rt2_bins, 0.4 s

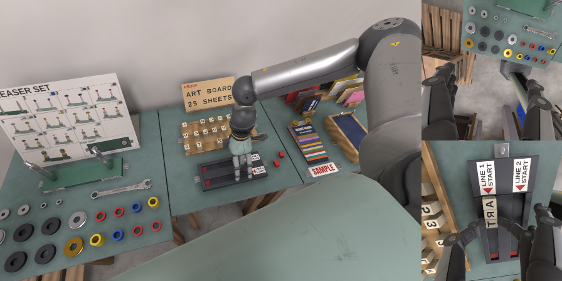R 403 -256 860, -8 1 -100, -98 16 8, 17, tips 0 -18 145, 23 81 144, 0 16 146, -23 77 145. L 347 444 1177, 0 0 -100, 0 -100 0, 126, tips 0 76 145, 23 -74 147, 0 -74 147, -23 -74 147. Base. Head -23 56. Camera 119 -27 1512, 51 -22 -83, -39 -92 0

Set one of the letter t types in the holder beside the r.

0 128 127 128 128 128 128 251 128 121 130 128 128 128 128 137 132 128 128 128 128 128 128 128 128 128 0 128 128 128 128 128 128 128 128 128 128 128 128 128 128 128 128 128
